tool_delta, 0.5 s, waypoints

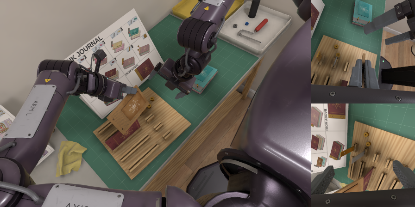R -48 618 443, -47 85 23, 74 52 -42, 110. L -157 576 406, 57 76 32, 74 -31 -59, 4. Base. Camera 831, -11 85 51, 99 13 0

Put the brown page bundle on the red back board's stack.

R414455480530496490500 L557445534483508462496 B500500500
